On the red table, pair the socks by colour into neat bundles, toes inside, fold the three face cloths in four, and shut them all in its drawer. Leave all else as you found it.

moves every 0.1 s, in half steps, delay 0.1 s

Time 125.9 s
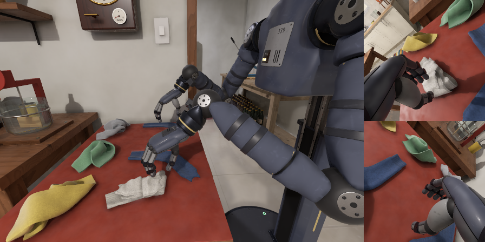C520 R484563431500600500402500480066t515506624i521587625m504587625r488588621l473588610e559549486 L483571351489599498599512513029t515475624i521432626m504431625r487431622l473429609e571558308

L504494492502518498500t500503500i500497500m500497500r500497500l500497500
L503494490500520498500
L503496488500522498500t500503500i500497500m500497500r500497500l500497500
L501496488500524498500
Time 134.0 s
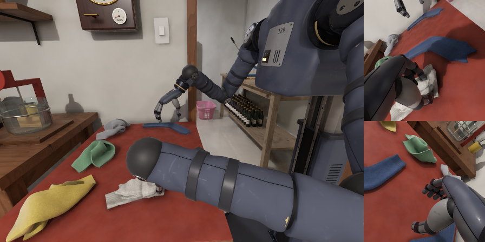C520 R484563430500600500402500480066t515506624i521587625m504587625r488588621l473588610e559549486 L481582348496598518520518404016t515475624i515432625m506457569r490460562l479461556e557541285

Lt500497500l500499498
Lt500496499i500504499m500499498r500499498
Li500504500
Lt500497500l500500499
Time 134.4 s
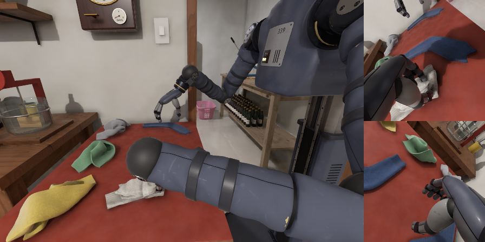C520 R484563430500600500402500480066t515506624i521587625m504587625r488588621l473588610e559549486 L481582348496598518520518404010t515471623i516436624m506456566r490459559l479459554e557541285

Lt500498500i500503500m500500499r499499499
Lt500497500i500503499
Lt500497499i500504499
Ll500499499
Lt500498500r500500499
Li500502500
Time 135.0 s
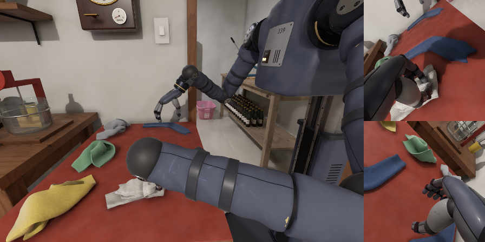C520 R484563430500600500402500480066t515506624i521587625m504587625r488588621l473588610e559549486 L481582348496598518520518404003t516466623i516441624m506456565r490458557l478458552e557541285

hold
Lt500498500i500502500
Li500503500
Lt500497500
hold
Lt500497499i500503499
hold
Lt500497499i500503499
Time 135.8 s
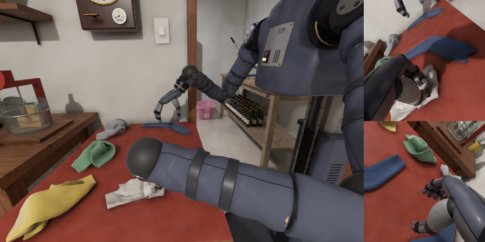C520 R484563430500600500402500480066t515506624i521587625m504587625r488588621l473588610e559549486 L481582348496598518520518404000t516463623i516444624m506456565r490458557l478458552e557541285

Lt500498500
hold
hold
Li500503499
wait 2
L500498500
L498494498
L496488498
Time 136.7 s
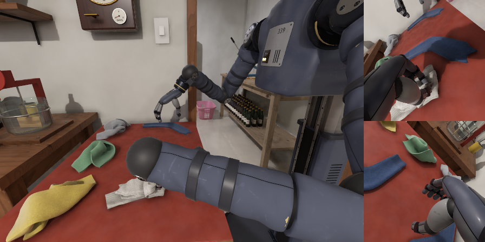C520 R484563430500600500402500480066t515506624i521587625m504587625r488588621l473588610e559549486 L481582348496598518520518404000t516463623i516444624m506456565r490458557l478458552e557541285

L496484498
L496482498
L494482498t500498499
L496486500
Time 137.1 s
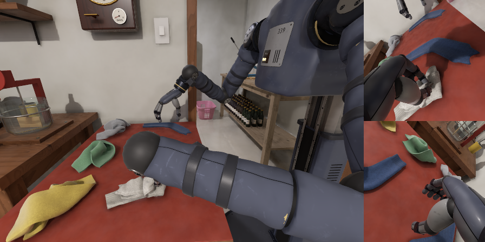C520 R484563430500600500402500480066t515506624i521587625m504587625r488588621l473588610e559549486 L480578347496598518520519404000t516463623i516444624m506456565r490458557l478458552e555540285

L498490500
hold
hold
hold
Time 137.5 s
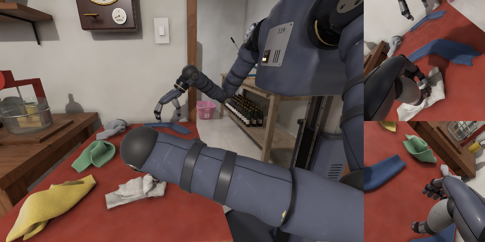C520 R484563430500600500402500480066t515506624i521587625m504587625r488588621l473588610e559549486 L480577347496598518520518404000t516463623i516444624m506456565r490458557l478458552e555540285

L498498500502502496500
L496496500502502492500
L494490498501504484500
L490486499501504478500
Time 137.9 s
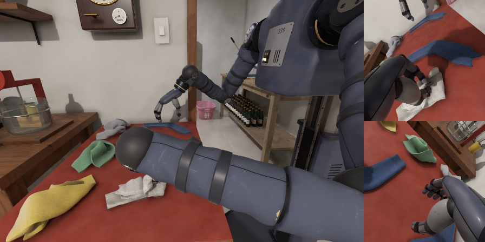C520 R484563430500600500402500480066t515506624i521587625m504587625r488588621l473588610e559549486 L479576347503598519519518404000t516463623i516444624m506456565r490458557l478458552e552539286

L486486497502506472500
L482486499504506468500
L480488497502506466500
L478492497502506466500
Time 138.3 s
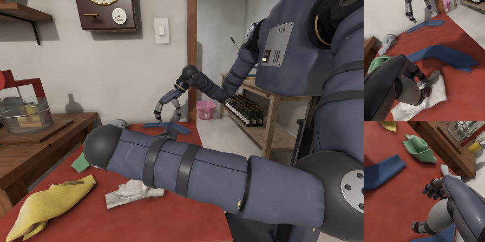C520 R484563430500600500402500480066t515506624i521587625m504587625r488588621l473588610e559549486 L476573347526595520519516403000t516463623i516444624m506456565r490458557l478458552e540536291

L476498497502504464500
L474502497502504464500
L472504496500504464500
L470502496500504466500
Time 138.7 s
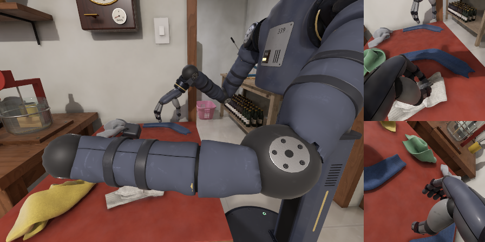C520 R484563430500600500402500480066t515506624i521587625m504587625r488588621l473588610e559549486 L472573346550584520520512403000t515463623i516445624m506456565r490458557l478458552e526529302

L474502497501504474500
L480502497501502482500
L486502497499502488500
L494500496500502492500
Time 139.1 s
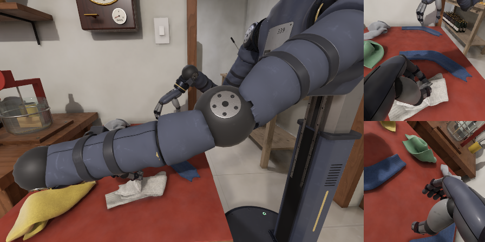C520 R484563430500600500402500480066t515506624i521587625m504587625r488588621l473588610e559549486 L468573345563575520519510402000t515463623i516445624m506456565r490458557l478458552e513517316

L498498498500500496500
L500500498
hold
hold
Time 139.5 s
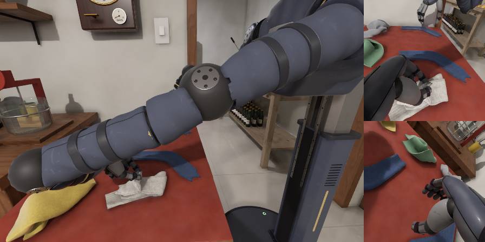C520 R484563430500600500402500480066t515506624i521587625m504587625r488588621l473588610e559549486 L468572345565574520519510402000t515463623i516445624m506456565r490458557l478458552e510513321

hold
hold
hold
hold
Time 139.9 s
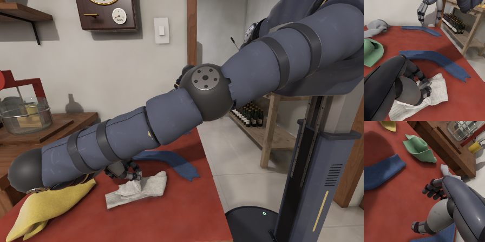C520 R484563431500600500402500480066t515506624i521587625m504587625r488588621l473588610e559549486 L468573345565574520519509402000t515463623i516445624m506456565r490458557l478458552e510513321

hold
hold
hold
hold
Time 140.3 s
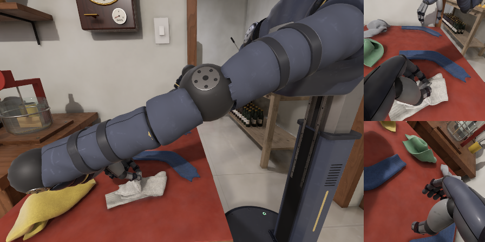C520 R484563430500600500402500480066t515506624i521587625m504587625r488588621l473588610e559549486 L468573345565574520519509402000t515463623i516445624m506456565r490458557l478458552e510513321

hold
L500500500
hold
hold
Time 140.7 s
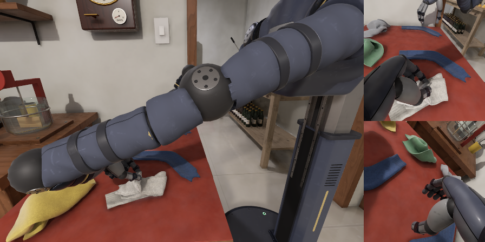C520 R484563430500600500402500480066t515506624i521587625m504587625r488588621l473588610e559549486 L468573345565574520519509402000t515463623i516445624m506456565r490458557l478458552e510513321

hold
hold
hold
hold
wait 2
